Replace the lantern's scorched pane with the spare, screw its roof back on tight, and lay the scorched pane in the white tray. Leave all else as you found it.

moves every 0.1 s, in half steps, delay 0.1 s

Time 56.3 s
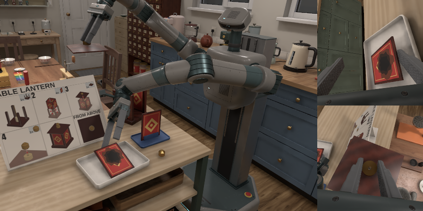C525 R420554528458582461432500573032e480526629 L458634449488555417454571554124e541565479

L486506523
L490504515
L496500509
hold
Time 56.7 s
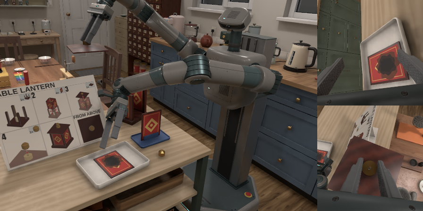C525 R420554528458582461432500573032e480526629 L456635452488555417454571554124e539567482

hold
hold
hold
L499474504
L501448510502502501460
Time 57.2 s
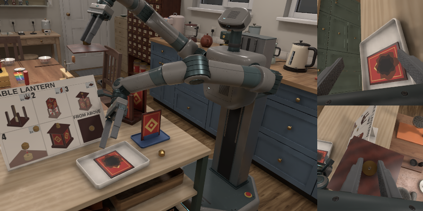C525 R420554528458582461432500573032e480526629 L455635452488555417454571554124e539567483

L519424530511502509460
L543414550521504515460
L566416569529504523460
L578420577536504525466
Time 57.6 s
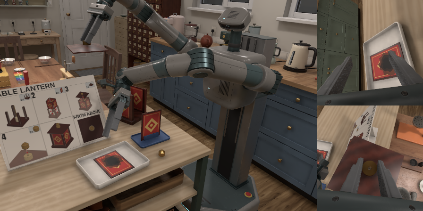C525 R420554528458582461432500573032e480526629 L459623459483561422451563560062e545555478

L586428583539504526500
L587432585541504528500
L590440589541504528500e588444431
L591450591541504528500e585456434
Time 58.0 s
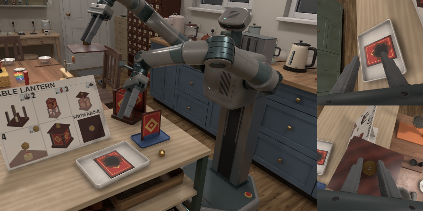C525 R420554528458582461432500573032e480526629 L474612473469573439445538574050e559544466

L591468591541504528500e581472435
L591488591541504526500e573492435
L586510583538504524500e561510439
L578526577535504521500e549520446
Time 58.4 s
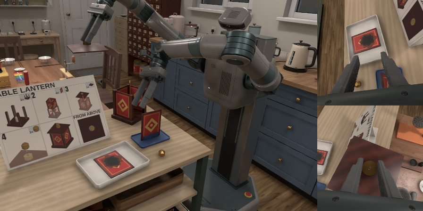C525 R420554528458582461432500573032e480526629 L485609486458578454443517580050e571540457

L564530563530504516500
L547526549522502512500
L529516529
L517508516
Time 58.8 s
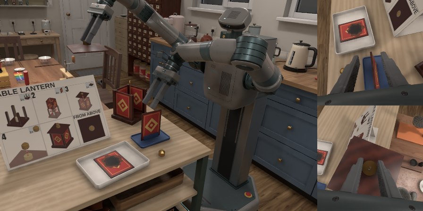C525 R420554527458582461432500573032e480526629 L494613494450579465443501582050e576543451

hold
hold
hold
L502516501500500500486
L501534504500502500500
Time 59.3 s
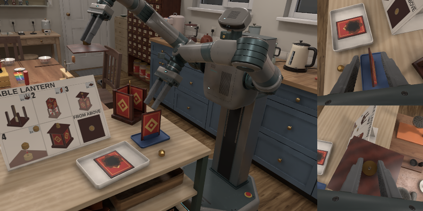C525 R420554528458582461432500573032e480526629 L494614495450580465443500582050e576543451

L501548504
L501552502
L502552501
L504550501e484530494
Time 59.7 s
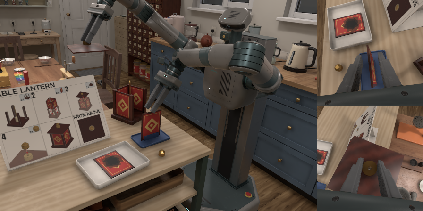C525 R420554528458582461432500573032e480526629 L494621495450580466444500583036e574548450

L504546501e486526496
L504538501
L502526501
hold
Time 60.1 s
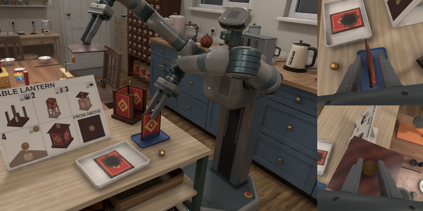C525 R420554528458582461432500573032e480526629 L494628495450580466444500583036e572551450

hold
L502500499501500502464
hold
hold
